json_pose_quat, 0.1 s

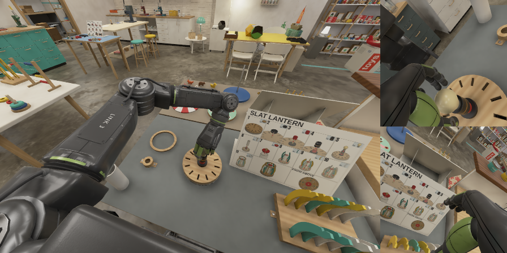R 351 -342 1196, 1 0 -100, 97 -25 1, 96, tips 15 -12 123, 21 106 124, 4 106 125, -13 107 122, -28 104 102. L 410 57 953, 1 -2 -100, 94 -35 1, 59, tips 15 -10 124, 24 -84 125, 6 -84 126, -10 -40 63, -21 -40 57. Base. Head 17 46. Camera 100 22 1414, 67 21 -72, 30 -96 0
{"right": {"position": [0.351, -0.342, 1.196], "rotation": [0.003, 0.792, 0.611, 0.002], "gripper": 0.096, "thumb": [0.015, -0.012, 0.123], "index": [0.021, 0.106, 0.124], "middle": [0.004, 0.106, 0.125], "ring": [-0.013, 0.107, 0.122], "little": [-0.028, 0.104, 0.102]}, "left": {"position": [0.410, 0.057, 0.953], "rotation": [0.008, 0.821, 0.571, -0.002], "gripper": 0.059, "thumb": [0.015, -0.010, 0.124], "index": [0.024, -0.084, 0.125], "middle": [0.006, -0.084, 0.126], "ring": [-0.010, -0.040, 0.063], "little": [-0.021, -0.040, 0.057]}, "base": [0.000, 0.000, 0.000], "head": [0.300, 0.799]}

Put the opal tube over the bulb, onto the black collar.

{"left": {"position": [0.410, 0.059, 0.971], "rotation": [0.008, 0.819, 0.574, -0.002], "middle": [0.006, -0.084, 0.125], "ring": [-0.010, -0.041, 0.065], "little": [-0.021, -0.039, 0.059]}, "head": [0.298, 0.799]}
